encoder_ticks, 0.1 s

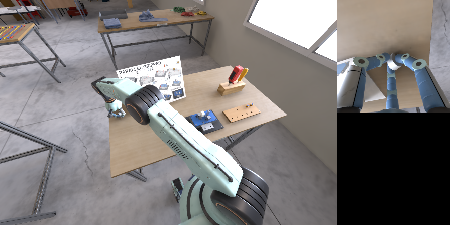R joints -32 60 47 -4 67 -14, 563 363 24, 0 1 -100, 68 73 0, 14, tips 0 -18 146, 9 6 148, -17 3 150. Torso joints 278. Base. Camera 41 186 658, 55 -19 -81, -32 -95 0
1686,2731,2581,2003,2805,1889,14,0,-18,146,9,6,148,-17,3,150,278,0,0,2048

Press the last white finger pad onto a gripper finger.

1685,2718,2582,2004,2817,1889,1,0,-17,146,-15,4,135,4,0,141,278,0,0,2048
